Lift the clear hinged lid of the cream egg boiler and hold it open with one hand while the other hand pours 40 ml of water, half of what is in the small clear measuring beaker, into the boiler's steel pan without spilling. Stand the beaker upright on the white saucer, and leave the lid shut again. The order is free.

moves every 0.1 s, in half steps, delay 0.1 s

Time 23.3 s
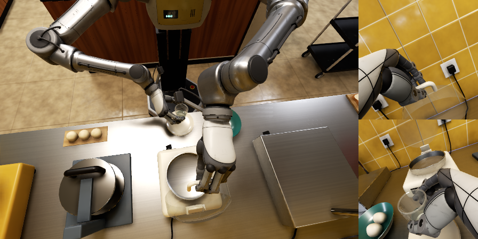C564 R509664338583556496495500400042t514520634i526577635m507579635r489547560e386614378 L518603261485585449486549586005t517457634i526435635m507438635r489456566e576561378

Rt502523495
Rt502523495
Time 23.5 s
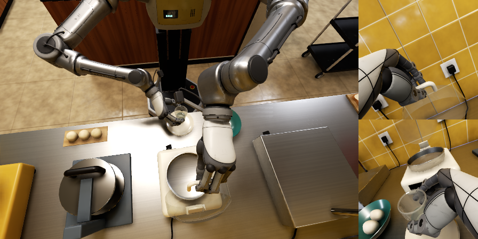C564 R508667338583556496495500400042t514520634i526577635m507579635r489547560e385620381 L518603261485585449486550586005t517457634i526435635m507438635r489456566e576561378

Rt502522495
Rt502522495 L501496506
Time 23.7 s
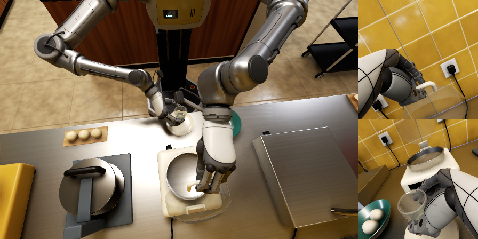C564 R508668338583555496495500400042t514520634i526577635m507579635r489547560e385620381 L518603261485585449486550586005t517457634i526435635m507438635r489456566e576561378

Rt502522495
R504498502t502522496
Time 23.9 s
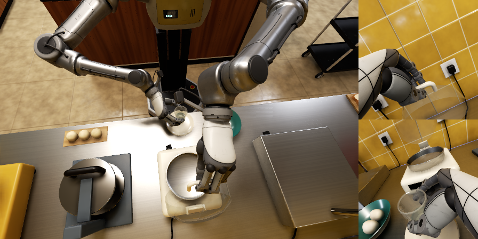C564 R508668338583555496495500400042t514520634i526577635m507579635r489547560e385621381 L518603261485585449486549586005t517457634i526435635m507438635r489456566e576561378

Rt502522496
R504498502t502522496
